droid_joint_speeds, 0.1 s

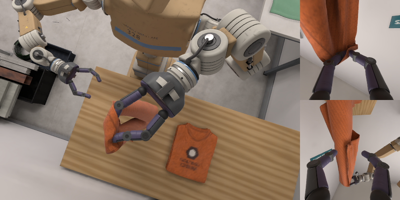R joints 80 65 -65 115 -24 29 -1, 413 -132 520, 21 97 -14, -98 22 1, 64, tips 0 -42 146, 0 38 146. L joints 137 19 -60 65 -66 -15 24, 506 87 901, 87 -50 0, 50 87 0, 0, tips 0 3 146, 0 -10 148. Torso joints 610. Base. Camera 456 134 1216, -10 -3 -99, -32 95 0

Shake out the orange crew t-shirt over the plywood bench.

[-0.13, -0.27, 0.05, -0.20, 0.26, 0.08, -0.07, 0.57, 0.000, 0.032, -0.005, 0.000, 0.000, 0.000, 0.01, 0.00, 0.00, 0.01, -0.01, 0.00, 0.01, 1.00, 0.000, 0.000, 0.000, 0.000, 0.000, 0.000, 0.000, 0.000, 0.000, 0.00]
